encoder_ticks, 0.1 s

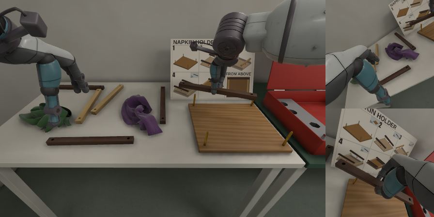R joints 152 44 -114 104 67 -76 88, 840 -215 131, 2 -2 -100, 91 -42 3, 18, tips 22 38 153, 30 76 155, 6 77 154. L joints 116 64 -50 135 73 -100 63, 598 233 221, 0 0 -100, -100 0 0, 119, tips 22 14 152, 30 -130 154, 6 -130 154. Torso joints 267. Base. Head 0 35. Camera 269 0 432, 81 0 -58, 0 -100 0
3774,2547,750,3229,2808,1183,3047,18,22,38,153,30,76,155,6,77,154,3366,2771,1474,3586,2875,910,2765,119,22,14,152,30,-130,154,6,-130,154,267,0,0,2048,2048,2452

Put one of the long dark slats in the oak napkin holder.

3769,2585,753,3208,2817,1264,2917,3,23,59,146,30,61,149,7,70,151,3367,2771,1474,3586,2875,910,2764,119,22,14,152,30,-130,154,6,-130,154,267,0,0,2048,2049,2452
